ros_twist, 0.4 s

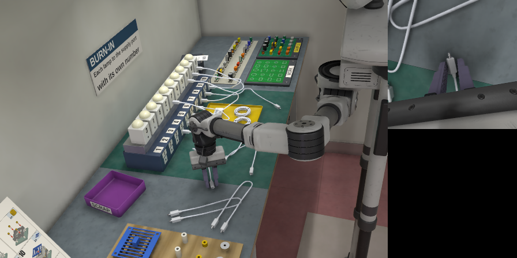R 613 248 14, -9 15 -99, 89 46 -1, 20. Base. Camera 209 1192 926, 35 -75 -56, -93 -34 -13

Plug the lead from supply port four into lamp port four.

twist: {linear: {x: 0.000, y: 0.000, z: 0.000}, angular: {x: 0.00, y: 0.00, z: 0.00}}
gripper: {position: 0.000}
cmd_vel: {linear: {x: 0.000, y: 0.000}, angular: {z: 0.000}}
